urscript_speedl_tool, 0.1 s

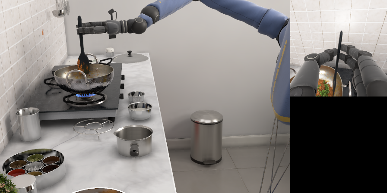R -298 277 1788, -98 1 -18, -18 5 98, 1, tips 0 -13 176, 15 11 178, -15 9 178. Base. Camera 658, -1 32 95, 100 4 0

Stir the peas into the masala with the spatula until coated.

speedl(in_tool([-0.096, -0.033, 0.005, 0.00, 0.00, 0.00]), a=5)
rq_move(255)
set_thumb([0.000, 0.000, 0.000])
set_index([0.000, 0.000, 0.000])
set_middle([0.000, 0.000, 0.000])
set_base([0.000, 0.000, 0.00])
